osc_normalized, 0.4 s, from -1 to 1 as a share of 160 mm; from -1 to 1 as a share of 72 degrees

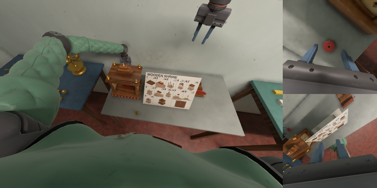R 639 -196 1330, 0 0 -100, -38 -92 0, 36. L 875 288 842, -18 -9 -98, -39 92 -1, 69. Base. Head 9 59. Camera 134 10 1590, 51 8 -86, 16 -99 0

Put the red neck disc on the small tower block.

[0.000, 0.000, 0.000, 0.000, 0.000, 0.000, 0.35, 0.002, 0.001, -0.057, 0.003, 0.001, 0.000, -0.26, 0.000, 0.000, 0.000, 0.000, 0.000]
